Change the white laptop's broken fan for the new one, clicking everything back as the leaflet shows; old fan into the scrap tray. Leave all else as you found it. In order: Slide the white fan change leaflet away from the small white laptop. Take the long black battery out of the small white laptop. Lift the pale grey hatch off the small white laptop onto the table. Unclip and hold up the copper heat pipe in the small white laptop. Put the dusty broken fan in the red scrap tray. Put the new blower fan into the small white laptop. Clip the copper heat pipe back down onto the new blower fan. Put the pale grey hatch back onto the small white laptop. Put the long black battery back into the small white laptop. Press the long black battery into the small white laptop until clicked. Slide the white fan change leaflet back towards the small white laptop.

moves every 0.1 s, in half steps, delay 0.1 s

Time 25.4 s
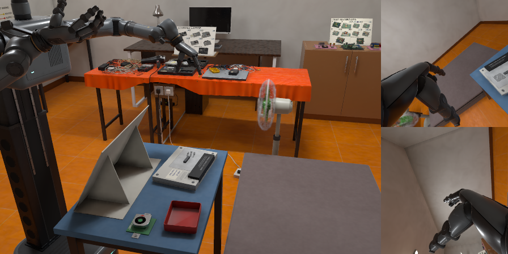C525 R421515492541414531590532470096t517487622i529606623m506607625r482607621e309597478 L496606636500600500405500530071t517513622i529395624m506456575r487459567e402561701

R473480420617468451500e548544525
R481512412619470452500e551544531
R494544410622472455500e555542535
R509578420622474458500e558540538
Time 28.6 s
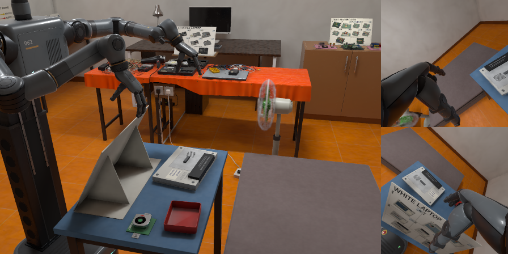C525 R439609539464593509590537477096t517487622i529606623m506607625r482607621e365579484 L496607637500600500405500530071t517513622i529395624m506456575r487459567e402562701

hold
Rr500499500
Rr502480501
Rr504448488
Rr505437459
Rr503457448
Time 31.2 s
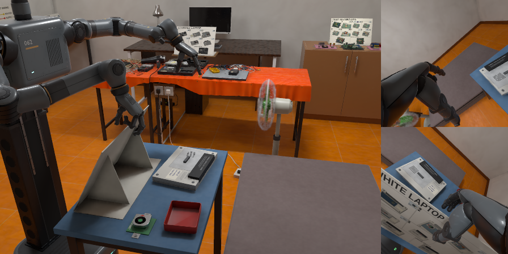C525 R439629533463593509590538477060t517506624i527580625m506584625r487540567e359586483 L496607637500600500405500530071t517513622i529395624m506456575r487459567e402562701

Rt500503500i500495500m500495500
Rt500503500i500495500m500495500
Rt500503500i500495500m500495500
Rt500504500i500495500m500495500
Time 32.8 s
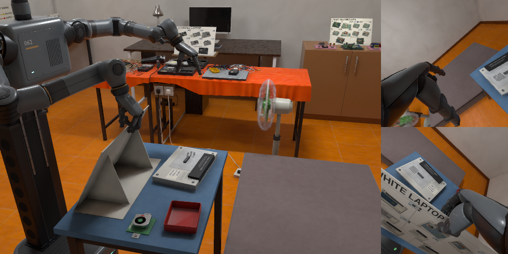C525 R439629533463593509590538477015t517527624i524557625m506560625r487540567e359586483 L496607637500600500405500530071t517513622i529395624m506456575r487459567e402562701

Rt500507500i500500499m500495500
R499500501t500507500m500495500
Rt500507500m500496500
Rt500507499i500501500m500499499
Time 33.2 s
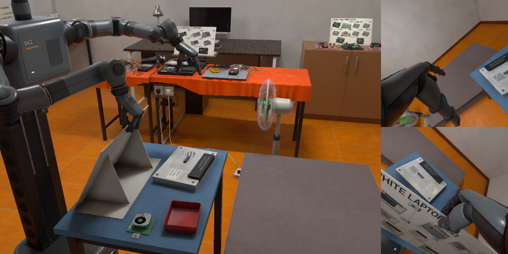C525 R439629533463593509590538477003t517535624i524555624m506555625r487540567e359586483 L496607637500600500405500530071t517513622i529395624m506456575r487459567e402562701

Rt501508497i500497499m500495497
Rt502521491i499490497m500488494r500500497
Rt504532483i499484493m500482489
Rt505534481i499484492m500481488r500500497
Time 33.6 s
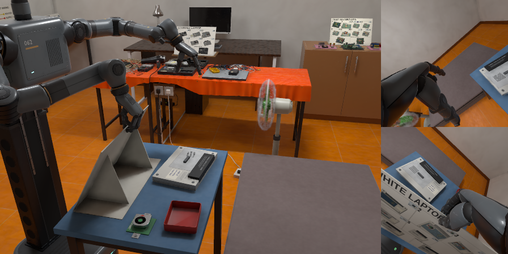C525 R438629533463593509590538477000t517540623i524554624m506554625r487540565e359586483 L496607637500600500405500530071t517513622i529395624m506456575r487459567e402562701

Rt506533482i499484492m500480488r500500497
Rr500500497
Rr500500497
Rr500500497
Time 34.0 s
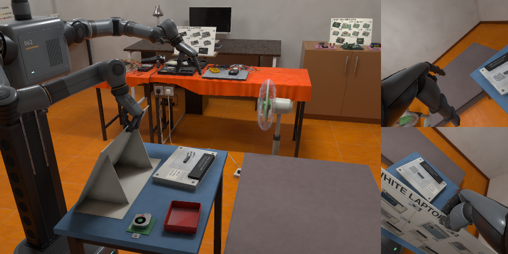C525 R439629533463593509590538477000t516541623i524554624m506554625r487540561e359586483 L496607637500600500405500530071t517513622i529395624m506456575r487459567e402562701

R500496500
Rr500501497
hold
hold
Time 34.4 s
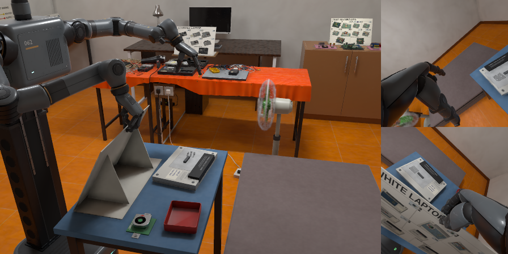C525 R439629533463593509590538477000t516541623i524554624m506554625r487541559e359586483 L496607637500600500405500530071t517513622i529395624m506456575r487459567e402562701

R484496488r500501499
R469494474
R456496462
R448498457
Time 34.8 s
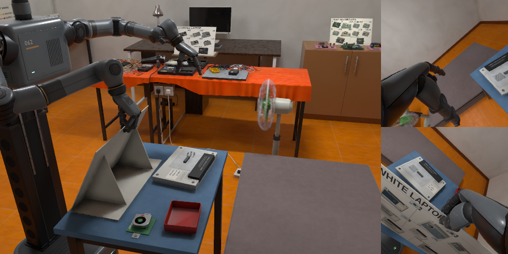C525 R435628529464593509590537477000t517541623i524554624m506553625r487542557e352585479 L496607637500600500405500530071t517513622i529395624m506456575r487459567e402562701

R445500454
R448500457
R456502465e448486476
R468504473e463482482
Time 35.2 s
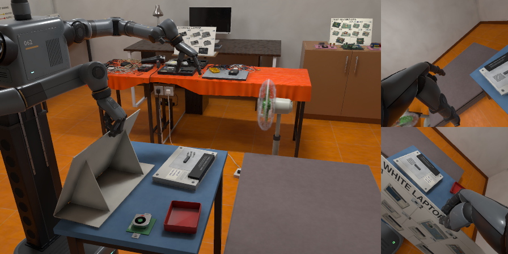C525 R424628521464593509590537477000t517541623i524554624m506553625r487542557e342585474 L496607636500600500405500530071t517513622i529395624m506456575r487459567e402562701

R482502484e478492491
Re494500497
hold
hold
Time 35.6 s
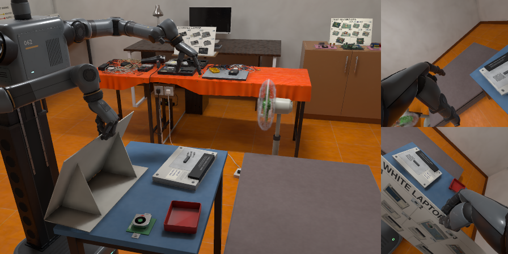C525 R420628517464593509590537477000t517541623i524554624m506553625r487542557e336583471 L496607637500600500405500530071t517513622i529395624m506456575r487459567e402562701

hold
hold
R499500501
hold
R499502501
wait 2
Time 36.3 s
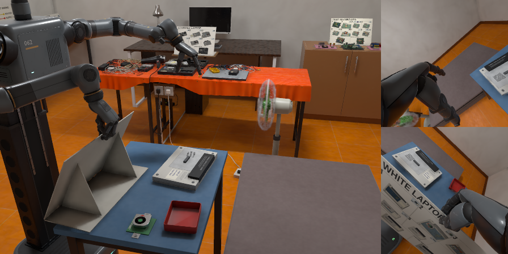C525 R420629517464593509590538477000t517541623i524554624m506553625r487542557e337583471 L496607637500600500405500530071t517513622i529395624m506456575r487459567e402562701

Rt504525489i499487495m500486492r500501500
Rt501509497i500495498m500495497r500501500
Rt500499500i500501500m500501500r500499500
Rt500499500i500501500m500501500r500499500
Rt500499500i500502500m500502500
Rt500498500i500502500m500502500
Rt500494500i501506500m500507500r500500502
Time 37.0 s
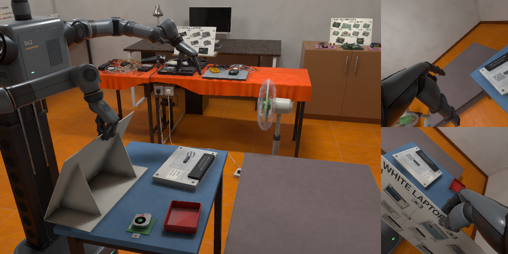C525 R420629517463593509590538477002t517538623i524558624m506556625r487542557e337583471 L496607637500600500405500530071t517513622i529395624m506456575r487459567e402562701

Rt500488500i501513500m500513499r500499505
Rt500484500i502516500m500516499r500499505
Rt500482500i502521500m500517500r500499506
Rt500481500i502518500m500517500r500499505
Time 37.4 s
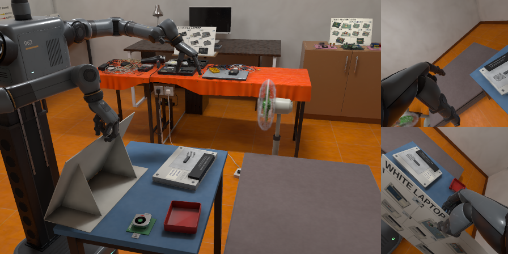C525 R419629517463593509590538477029t517525623i526571624m506570624r487541561e337583471 L496607637500600500405500530071t517513622i529395624m506456575r487459567e402562701

Rt500487500i501511500
Ri500503500r500500502
Rm500502500r500500501
Rr500500501
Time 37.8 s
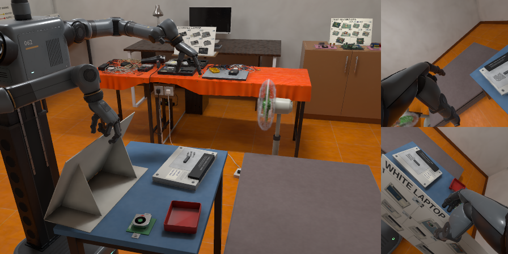C525 R419629517463593509590538477058t517510623i527585624m506584624r487540566e337583471 L496607637500600500405500530071t517513622i529395624m506456575r487459567e402562701

hold
R501498499
R510484498
R517466497
R523442496
R527428503501498499500
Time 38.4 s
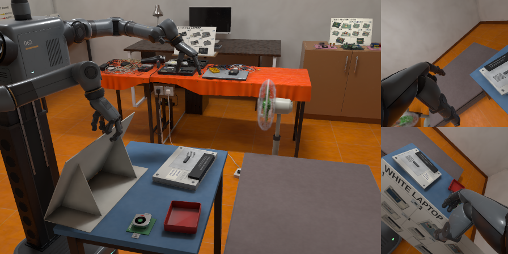C525 R422624517463593509590538477058t517509623i527585624m506584624r487540567e340580472 L496607637500600500405500530071t517513622i529395624m506456575r487459567e402562701

R531440537500494494500
R531464573500488492500
R533482591500486492500
R534490595498486490500
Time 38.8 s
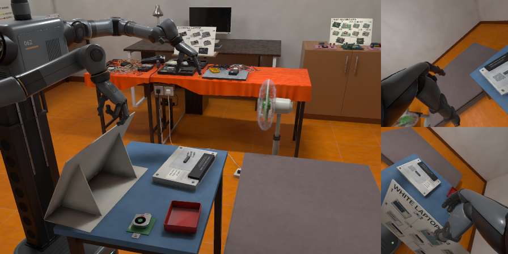C525 R429613527467594507593534482058t517509623i527585624m506584624r487540567e352580476 L496607636500600500405500530071t517513622i529395624m506456575r487459567e402562701

R536492596500486489500
R534492595500486489500
R533492594500486489500e560496545
R533492594500486489500e557492548
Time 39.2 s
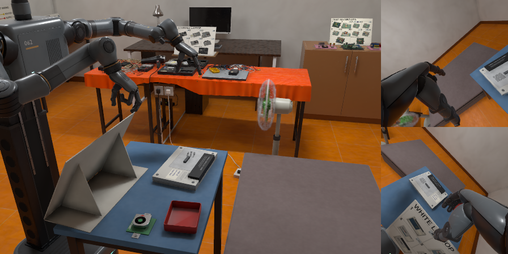C525 R437611548474596503596527492058t517509623i527585624m506584624r487540567e366580485 L496607637500600500405500530071t517513622i529395624m506456575r487459567e402562701

R534492595500486489500
R534492595500486489500
R533492591501486490500
R528492584501486490500
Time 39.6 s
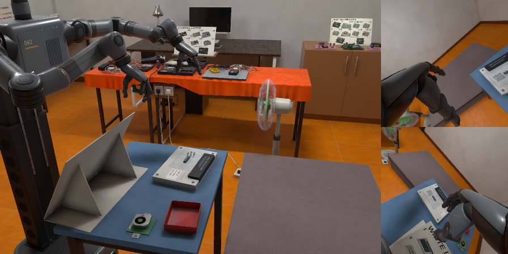C525 R445609568481598500598519503058t517509623i527585624m506584624r487540567e378579498 L496607637500600500405500530071t517513622i529395624m506456575r487459567e402562701

R522494564500490492500
R516496545501494493500
R508498521
R500500506501498499500
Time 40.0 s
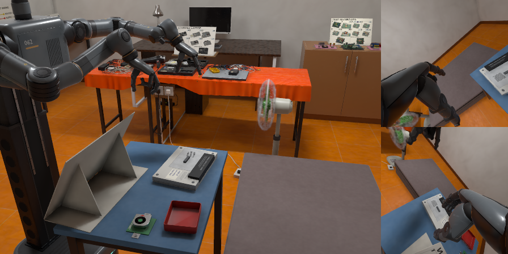C525 R450608581486599498599514509058t517509623i527585624m506584624r487540567e382578505 L496607637500600500405500530071t517513622i529395624m506456575r487459567e402562701

hold
hold
hold
hold
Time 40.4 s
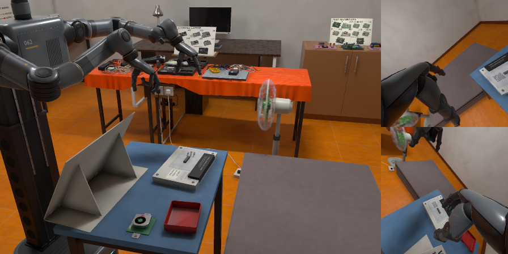C525 R450608581486599499599514510058t517509623i527585624m506584624r487540567e382578505 L496607636500600500405500530071t517513622i529395624m506456575r487459567e402562701

B503500500
B512500499
B525500497
B537500496
